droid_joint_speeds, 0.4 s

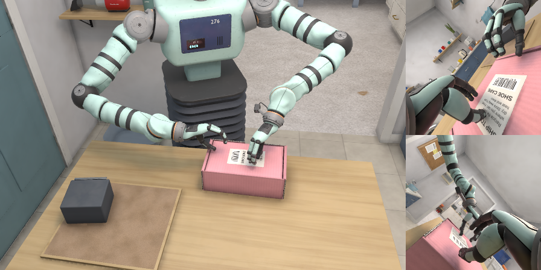R joints 36 53 -54 108 -33 12 82, 449 -49 120, 30 66 -69, 28 63 73, 40, tips 12 12 104, 18 65 105, 3 66 105. L joints 71 52 -82 103 42 -31 60, 528 46 103, 21 -22 -95, -66 68 -31, 29, tips 12 -19 104, 18 -61 105, 3 -61 105. Torso joints 280. Base. Camera 1314 -254 843, -78 14 -61, 21 98 -5

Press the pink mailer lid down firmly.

[-0.12, -0.01, 0.04, -0.01, -0.03, 0.04, -0.09, 0.50, 0.000, 0.000, 0.000, 0.000, 0.000, 0.000, 0.000, 0.000, 0.000, 0.01, -0.17, 0.06, -0.07, 0.01, -0.21, 0.13, 0.57, 0.000, 0.004, 0.001, 0.000, 0.000, 0.000, 0.000, 0.000, 0.000, 0.000, 0.000, 0.000, 0.000]
